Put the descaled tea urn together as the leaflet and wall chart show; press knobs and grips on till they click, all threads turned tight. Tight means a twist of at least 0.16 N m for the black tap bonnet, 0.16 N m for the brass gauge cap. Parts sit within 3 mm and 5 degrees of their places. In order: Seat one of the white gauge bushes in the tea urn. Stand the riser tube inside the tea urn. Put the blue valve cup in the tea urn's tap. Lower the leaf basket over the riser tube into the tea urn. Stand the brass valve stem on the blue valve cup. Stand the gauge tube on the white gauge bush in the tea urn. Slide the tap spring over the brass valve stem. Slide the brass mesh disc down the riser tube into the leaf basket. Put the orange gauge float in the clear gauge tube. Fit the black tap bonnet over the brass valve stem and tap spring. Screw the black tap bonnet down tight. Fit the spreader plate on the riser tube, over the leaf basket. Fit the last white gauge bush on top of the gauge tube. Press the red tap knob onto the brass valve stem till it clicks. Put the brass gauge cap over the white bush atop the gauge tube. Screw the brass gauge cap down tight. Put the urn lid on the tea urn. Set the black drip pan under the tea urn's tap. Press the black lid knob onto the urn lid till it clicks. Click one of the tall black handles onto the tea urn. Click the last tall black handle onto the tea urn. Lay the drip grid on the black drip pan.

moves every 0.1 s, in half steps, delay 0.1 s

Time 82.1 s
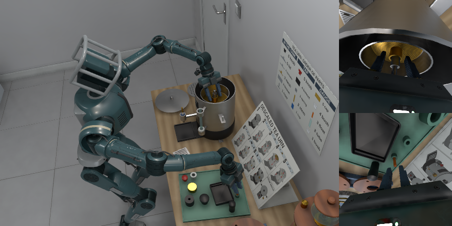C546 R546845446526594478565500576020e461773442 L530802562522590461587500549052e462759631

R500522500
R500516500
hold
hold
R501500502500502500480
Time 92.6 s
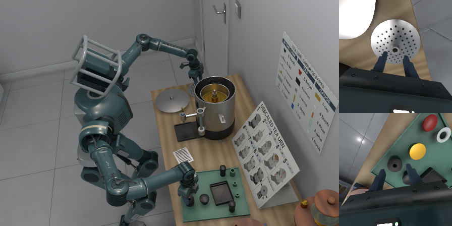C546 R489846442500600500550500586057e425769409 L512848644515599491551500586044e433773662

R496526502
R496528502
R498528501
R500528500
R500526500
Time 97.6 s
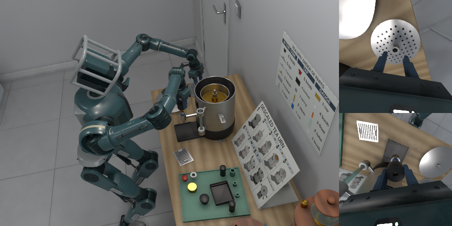C546 R486807555500600500431500572043e465749483 L512848644515599491551500586044e433773662

R500512500
R500512500
R500512500
R500512500
R500510500
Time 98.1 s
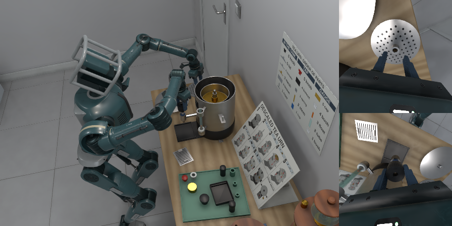C546 R486810555500600500431500572043e466750483 L512848644515599491551500586044e433773662

R500510500
R500512500
R500512500
R500512500
R500512500
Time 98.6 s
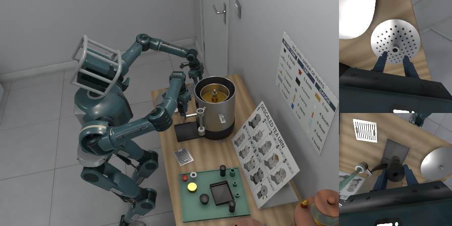C546 R486813555500600500431500572043e466751483 L512848644515599491551500586044e433773662

R500512500
R500512500
R500512500
R500512500
R500512500
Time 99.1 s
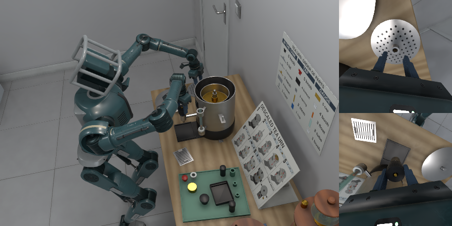C546 R486816555500600500431500572043e467753483 L512848644515599491551500586044e433773662

R500512500
R500512500
R500512500
R500512500
R500510500
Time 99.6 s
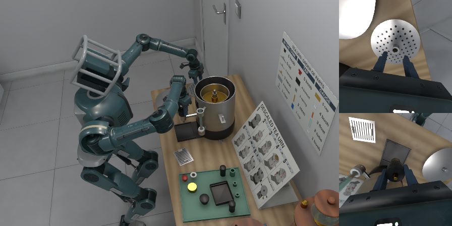C546 R486819555500600500431500572043e467754483 L512848644515599491551500586044e433773662

R500510500
R500510500
hold
R500500500500500500500
hold
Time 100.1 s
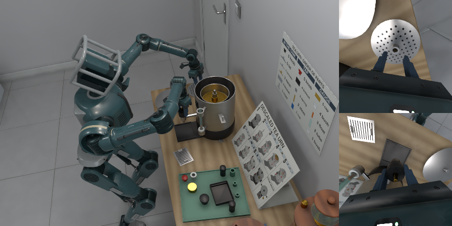C546 R486821555500600500431500572043e468755483 L512848644515599491551500586044e433773662

hold
hold
hold
hold
R500500500500530500500
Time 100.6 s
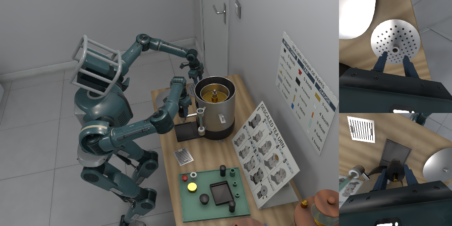C546 R486821555500600500431500572043e468755483 L512848644515599491551500586044e433773662

R500500500500562500500
R500502500500584500500
R500502500502592499500
R500502500502598499500e493480503
R500502500502602499500
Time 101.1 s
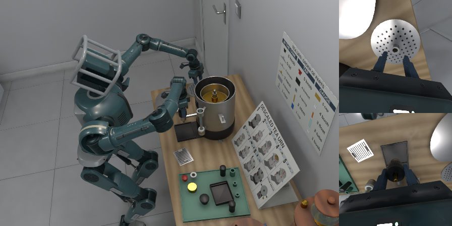C546 R486821555500600500497500600043e467752483 L512848644515599491551500586044e433773662

R500502500502600499500
R500502500502600499500
R500502500502600499500e492476506
R500502500501600497500
R500502500501600497500
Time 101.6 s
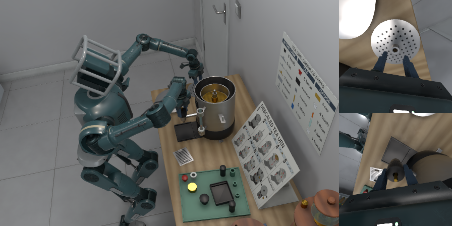C546 R486821555500600500576500564043e465747485 L512848644515599491551500586044e433773662

R502504499501600497500
R502504499501600497500
R502504499501598497500e484472514
R501504497501590497500
R501504497499572498511
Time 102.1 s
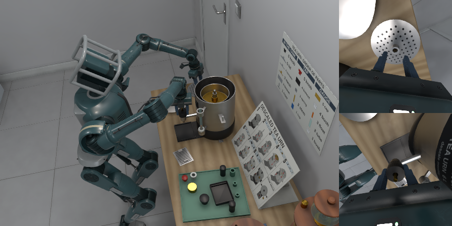C546 R486821555500600500598500482043e462741488 L512848644515599491551500586044e433773662

R502504499499514498500
R502504499499452498500
R500498500501412497500
R500498500500396500500
R500500500500392500500e511522490
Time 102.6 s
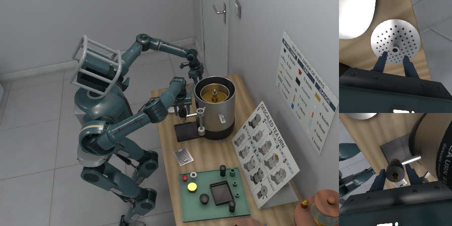C546 R486821554500600500598500521054e463744486 L512848644515599491551500586044e433773662

R501500502500390500500
R498500501500390500500
R500500500498390501500
R500500500498390501500
R500500500498390501500e507518497
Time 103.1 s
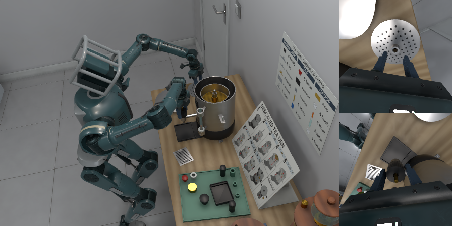C546 R486821554500600500545500590054e466749484 L512848644515599491551500586044e433773662

R500500500500390500500
R500500500500392500500
R500500500498400501500
R500500500498422501482
R500500500500482500500
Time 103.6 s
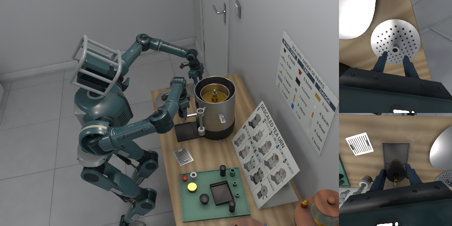C546 R486821555500600500449500586053e468755483 L512848644515599491551500586044e433773662

R500500500500546500500e495484503
R500500500500588500500
R500500500499604498500
R502500499499610498500
R502500499500610500500
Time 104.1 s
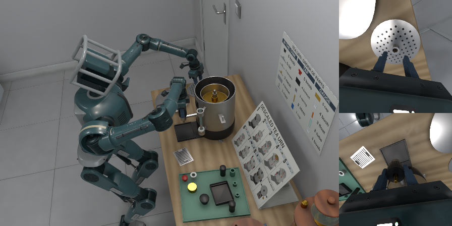C546 R486821555500600500507500600042e467752484 L512848644515599491551500586044e433773662

R502500499500610500490e490476507
R501500497499610498500
R501500497499612498500
R501502497499610498500
R499502498499610498500e486472513
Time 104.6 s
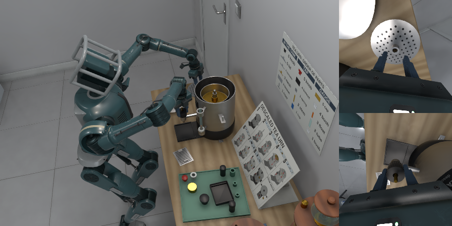C546 R486821555499600500592501540042e464746486 L512848644515599491551500586044e433773662

R499502498499608498500
R499502498499600498500
R499502498499586498500
R499502498499552498500
hold
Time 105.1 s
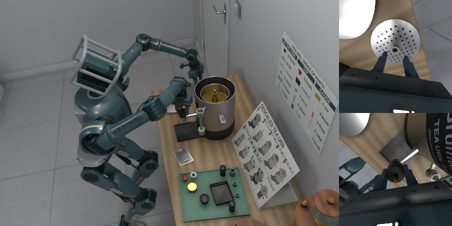C546 R486821555499600500594501465042e462741488 L512848644515599491551500586044e433773662

hold
hold
R500500500500500500500
hold
hold
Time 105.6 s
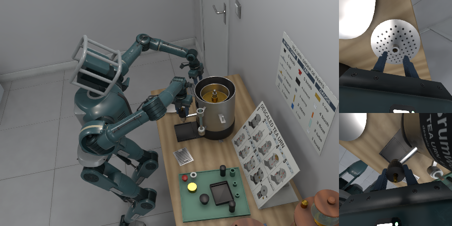C546 R486821555499600500592501461042e461741489 L512848644515599491551500586044e433773662

hold
R499500498499466498512
R499500498499430498500
R499500498499406498500
R500502500500396500500
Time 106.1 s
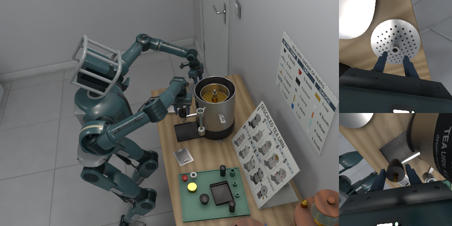C546 R486821554500600500600500502054e463744487 L512848644515599491551500586044e433773662

R500502500498390501500e511522490
R500500500498390501500
R500498500500390500500
R500500500500390500500
R500500500498390501500e506518495
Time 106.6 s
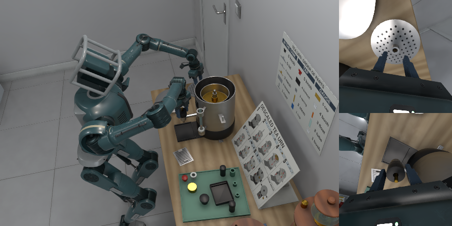C546 R486821554500600500553500585054e466750484 L512848644515599491551500586044e433773662

R500500500498390501500
R500500500500390500500
R500500500500392500500
R500500500498400501500
R500500500498422501482
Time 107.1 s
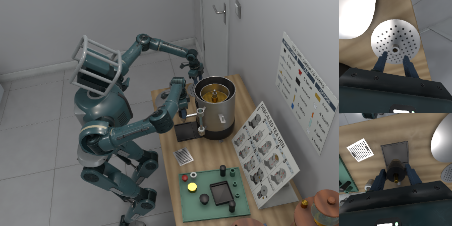C546 R486821554500600500460500592054e468755483 L512848644515599491551500586044e433773662

R500500500500482500500e499498498
R500502500500546500500
R500502500500588500500
R500502500500604500500
R500502500500610500500e492476506
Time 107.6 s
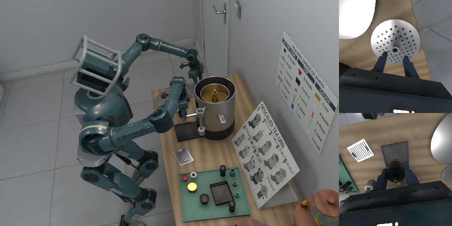C546 R486821555500600500487500599043e467754483 L512848644515599491551500586044e433773662

R502502499502612499490
R502502499502612499500
R501502497502610499500
R501502497501610497500e488474508
R499502498501610497500
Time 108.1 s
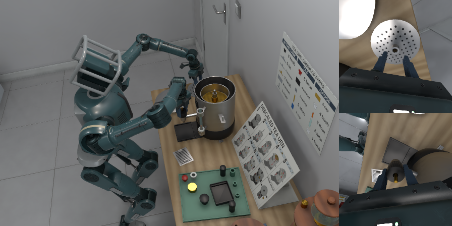C546 R486821555500600500576501565042e465749485 L512848644515599491551500586044e433773662

R499502498501610497500
R499502498499610498500
R499502498499600498500e486472513
R499502498499578498512
R498502496499518498500
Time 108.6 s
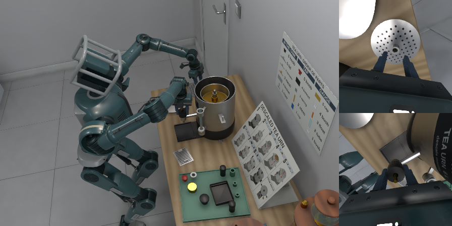C546 R486821555499600500597501477042e462743488 L512848644515599491551500586044e433773662

R499502498499454498500
R500500500500412500500
R500500500500396500500
R500500500500390500500e510522489
R500498500500390500500
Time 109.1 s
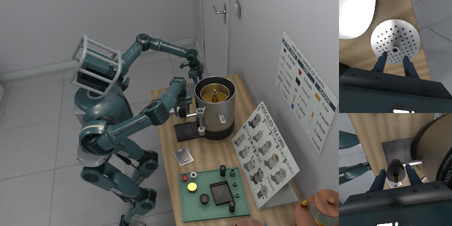C546 R486822554500600500592500540054e464747485 L512848644515599491551500586044e433773662

R501498502498390501500
R500500500498390501500
R500502500500390500500e508520494
R500500500500390500500
R500500500500390500500
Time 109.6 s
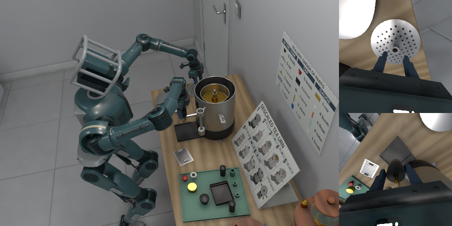C546 R486822555500600500516500599054e467752483 L512848644515599491551500586044e433773662

R500500500498392501500
R500500500498400501500e504512498
R500500500500416500500
R500500500500450500500
R500500500500480500500
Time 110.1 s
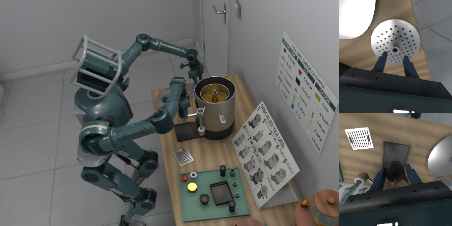C546 R486822554500600500442500582054e468756482 L512848644515599491551500586044e433773662

hold
hold
R500500500500534500482
R500500500500570500500
R500500500500594500500
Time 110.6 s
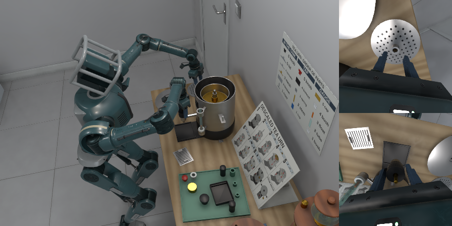C546 R486822555500600500454500589054e468756482 L512848644515599491551500586044e433773662

R500500500500604500500e494480505
R500500500500608500500
R500500500502610499500
R500500500502610499500
R499502498500610500500e490476507
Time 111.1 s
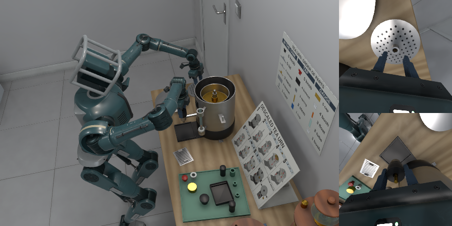C546 R486822555500600500554500584043e466751484 L512848644515599491551500586044e433773662

R499502498502610499500
R499502498502612499490
R499502498502610499500
R499502498501608497500e485472511
R499502498501600497500
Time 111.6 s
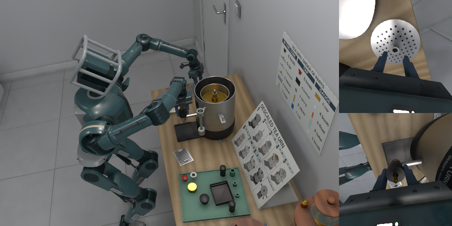C546 R486822555499600500599501511043e464746486 L512848644515599491551500586044e433773662

R499502498499578498511
R499502498499518498500
R499502498499454498500
R500500500502412499500
R500498500500396500500e510518489
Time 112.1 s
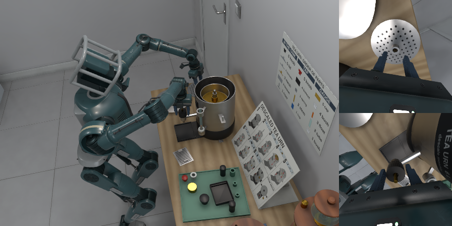C546 R486822555500600500600500502054e463745486 L512848644515599491551500586044e433773662

R500500500500390500500
R500500500500390500500
R500500500500390500500
R500500500498390501500e506518495
R500500500498390501500
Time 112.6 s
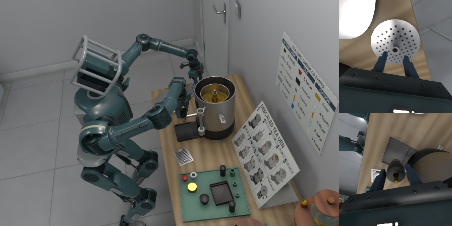C546 R486822555500600500561500579054e466750484 L512848644515599491551500586044e433773662

R500500500500390500500
R502500499500390500500
R500500500498392501500
R500500500498400501500e504512500
R500500500500422500482
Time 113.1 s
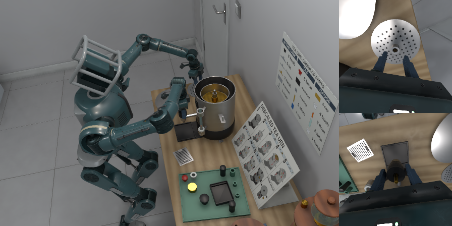C546 R486822554500600500460500592054e468756483 L512848644515599491551500586044e433773662

R500500500500484500500
R500500500500546500500
R502500499500586500500
R502502499500604500500
R502502499499612498500e492476506
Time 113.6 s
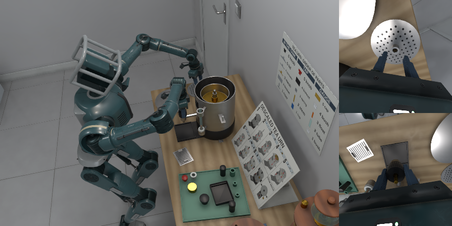C546 R486822555500600500496500600043e467754483 L512848644515599491551500586044e433773662

R502502499501612497490
R502502499502612499500
R502502499500612500500e490476507
R501502497502612499500
R501502497501612497500
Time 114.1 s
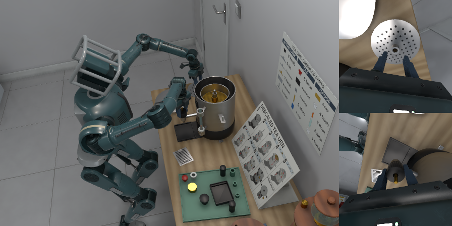C546 R486822555500600500582500557043e465748485 L512848644515599491551500586044e433773662

R501502497501610497500
R501502497501608497500
R501502497501600497500e485472511
R498502496499584498500
R498502496499552498500
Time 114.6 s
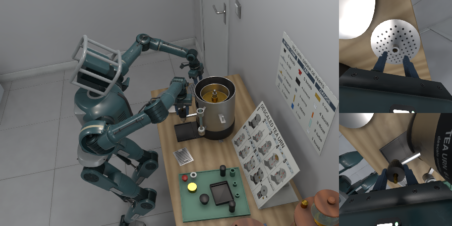C546 R486822555499600500597501477043e463744487 L512848644515599491551500586044e434773662

R498502496499520498500
hold
hold
R500500500500500500500
hold
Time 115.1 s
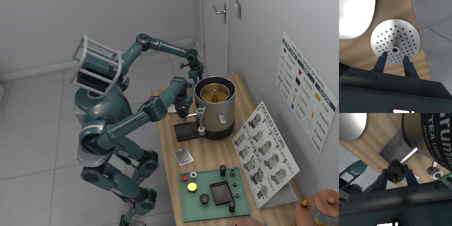C546 R486822555499600500592501462043e462742488 L512848644515599491551500586044e433773662

hold
hold
R499500498499466498511
R498502496499432498500
R498502496499406498500
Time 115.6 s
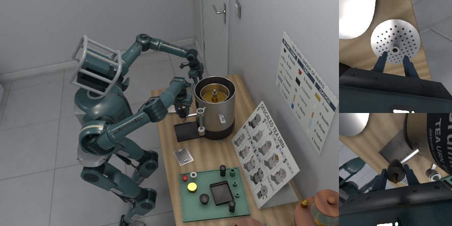C546 R486822555500600500599500484054e463744487 L512848644515599491551500586044e433773662

R500500500500396500500
R501498502500392500500e509520491
R500500500498390501500
R500500500498390501500
R500500500500390500500
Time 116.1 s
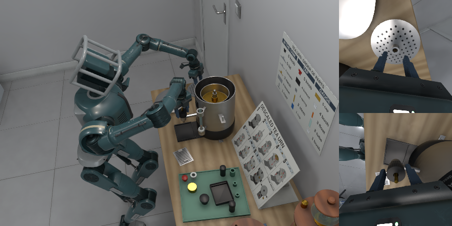C546 R486822555500600500569500573054e466750485 L512848644515599491551500586044e433773662

R502500499500390500500
R500500500498390501500e506518495
R500500500498390501500
R500500500500392500500
R500502500500400500500
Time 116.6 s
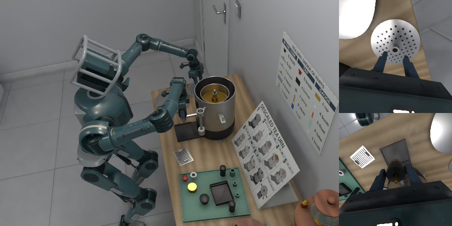C546 R486822554500600500477500597054e468755483 L512848644515599491551500586044e433773662

R500500500500422500482e502506499
R500500500498484501500
R500500500500546500500
R500500500500588500500
R500500500500604500500
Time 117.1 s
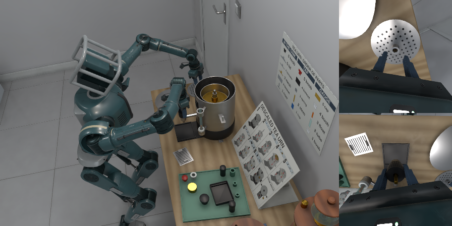C546 R486822555500600500469500595043e468755483 L512848644515599491551500586044e433773662

R500500500500610500500
R502500499500610500490e492476506
R502500499502610499500
R501500497501612497500
R501500497501612497500
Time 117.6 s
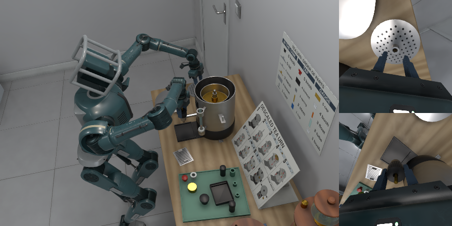C546 R486822555500600500562500579043e466751484 L512848644515599491551500586044e433773662

R501502497501610497500
R501502497501610497500e487472510
R499502498501610497500
R499502498499600498500
R499502498499580498511
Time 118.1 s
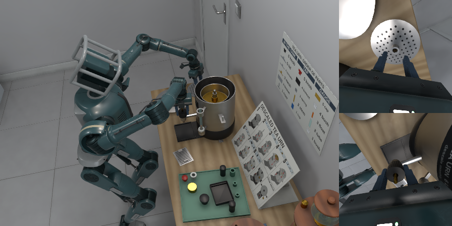C546 R486822555499600500599501484043e463744487 L512848644515599491551500586044e433773662

R498502496499518498500
R499500498499454498500
R500500500500412500500e507514492
R500500500500396500500
R500500500500390500500
